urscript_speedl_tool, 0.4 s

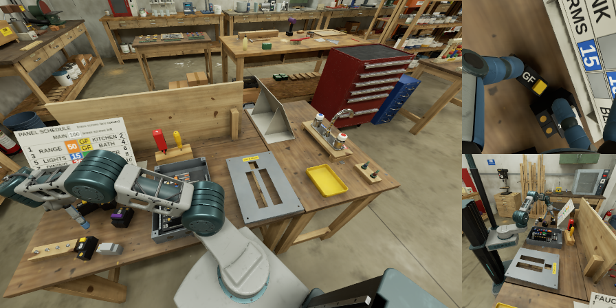R -635 642 364, -25 91 32, 78 0 63, 52, tips 0 -35 158, 124 0 138, 0 35 157, -124 0 138. Base. Head -43 46. Camera 749, 0 72 70, 100 0 0

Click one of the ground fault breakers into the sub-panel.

speedl(in_tool([-0.026, 0.003, 0.068, 0.01, 0.00, -0.02]), a=5)
rq_move(172)
set_thumb([0.000, 0.000, 0.000])
set_index([0.000, 0.000, 0.000])
set_middle([0.000, 0.000, 0.000])
set_ring([0.000, 0.000, 0.000])
set_base([0.000, 0.000, 0.000])
set_head([0.00, 0.00])
